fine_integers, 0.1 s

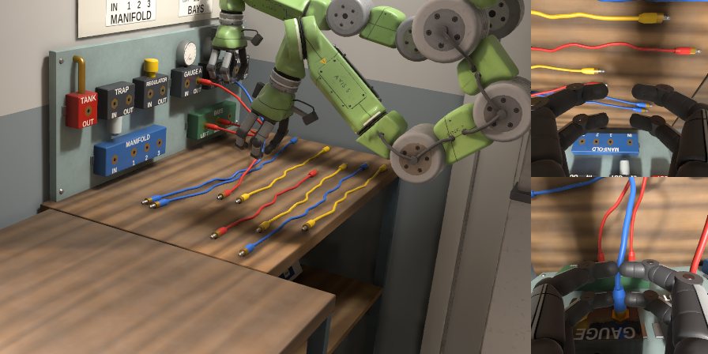R 700 -159 179, 0 -1 -100, 2 100 -1, 0, tips 19 -8 130, 18 7 130, -18 11 128, -18 -12 129. L 430 201 139, 32 0 -95, 0 100 0, 23, tips 19 19 131, 18 -19 131, -18 -20 131, -18 20 131. Base. Camera -218 1524 589, 40 -86 -32, -89 -45 9
70012,-15900,17915,-378,-31369,89,0,1866,-812,12969,1842,736,12973,-1842,1084,12837,-1842,-1230,12906,42993,20136,13913,22,28204,-13,2279,1871,1943,13080,1842,-1936,13061,-1842,-1951,13091,-1842,1960,13061,0,0,0

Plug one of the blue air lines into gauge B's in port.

70572,-15830,18087,-424,-31421,48,0,1848,1013,11484,1842,-2115,10549,-1842,-1497,10941,-1842,1576,10797,43147,20138,13828,24,28236,-8,2287,1794,1970,13089,1842,-1986,13064,-1842,-2003,13129,-1842,2016,13102,0,0,0
